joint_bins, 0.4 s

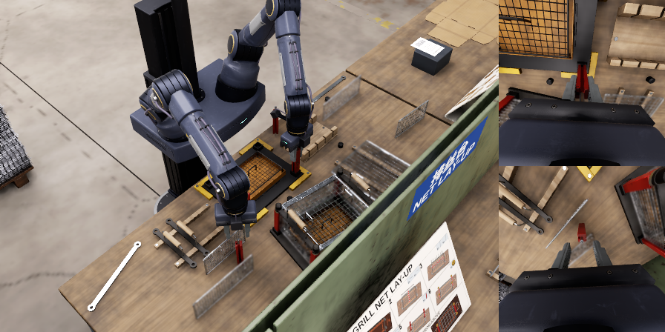R joints 3 42 -17 64 -8 70 29, 577 -359 163, 0 0 -100, 66 75 0, 44. L joints -30 46 -7 93 -17 51 37, 467 22 105, 0 0 -100, 0 100 0, 20. Torso joints 530. Base. Camera 1244 -926 1430, -48 46 -75, 71 70 -4

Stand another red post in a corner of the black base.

128 128 128 128 128 128 128 101 129 130 128 128 128 125 128 1 128 128 128 128
